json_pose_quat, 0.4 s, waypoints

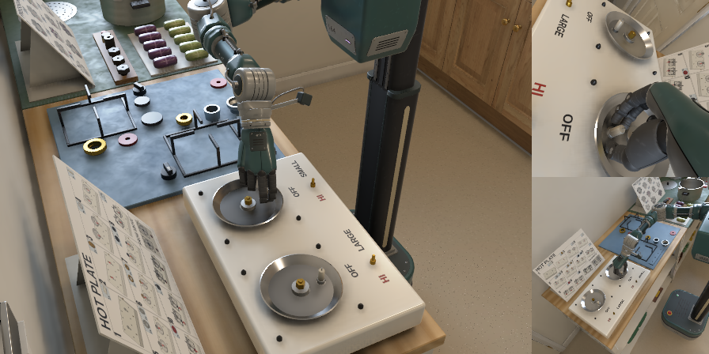R 454 304 961, -1 -1 -100, 39 92 -1, 23, tips 15 28 124, 24 66 125, 6 66 125, -10 40 66, -21 39 59. Base. Camera 837 1126 1767, -32 -69 -65, -90 44 -2
{"arm": {"position": [0.454, 0.304, 0.961], "rotation": [0.004, -0.197, -0.980, 0.004], "gripper": 0.023, "thumb": [0.015, 0.028, 0.124], "index": [0.024, 0.066, 0.125], "middle": [0.006, 0.066, 0.125], "ring": [-0.010, 0.040, 0.066], "little": [-0.021, 0.039, 0.059]}, "base": [0.000, 0.000, 0.000]}

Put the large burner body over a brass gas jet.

{"arm": {"position": [0.453, 0.301, 0.990], "rotation": [0.004, -0.192, -0.981, 0.005], "little": [-0.022, 0.040, 0.059]}}
